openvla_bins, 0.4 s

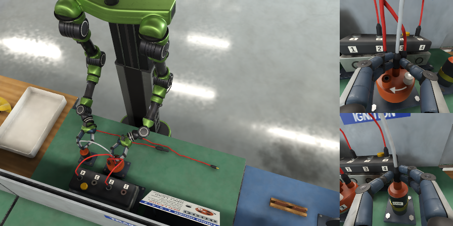R -521 198 1859, -21 89 -41, -98 -19 10, 11, tips 0 -14 144, 12 14 147, -12 14 147. L -328 268 1850, -48 81 -33, -87 -40 28, 11, tips 0 15 144, 12 -14 147, -12 -13 146. Base. Camera 1852, 0 -52 -85

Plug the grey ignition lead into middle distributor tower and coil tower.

128 128 128 128 128 128 50 128 121 129 128 135 128 128 135 128 128 128 128 128 128 128 53 128 135 129 128 121 128 128 120 128 128 128 128
